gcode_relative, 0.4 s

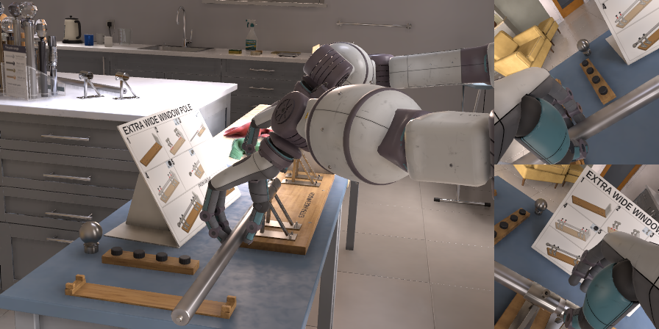R 688 18 170, -1 0 -100, 100 0 -1, 36, tips 21 30 153, 34 86 155, 9 87 154. L 687 325 113, -1 0 -100, -100 0 1, 22, tips 21 -37 153, 33 -79 154, 9 -79 154. Base. Camera 423 1382 533, 22 -94 -26, -97 -24 3

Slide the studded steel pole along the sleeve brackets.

T1 G91 G1 X-0.3 Y-9.8 Z-1.1 A0.0 B0.0 C0.0 S35.8
T2 G91 G1 X0.6 Y-6.5 Z0.8 A0.0 B0.0 C0.0 S6.8
